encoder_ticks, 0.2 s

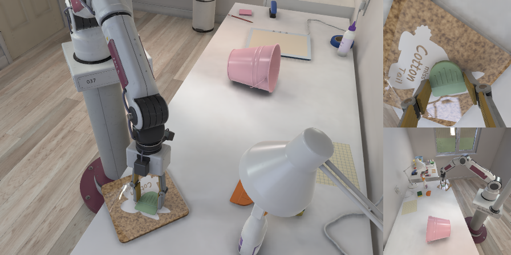R joints -1 58 70 -10 45 -127, 696 -22 33, 12 -12 -98, 71 71 0, 58. Camera 1178 -141 747, -66 33 -68, 44 90 2
2036,2706,2848,1932,2564,600,58

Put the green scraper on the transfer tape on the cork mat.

2036,2706,2847,1933,2565,599,83
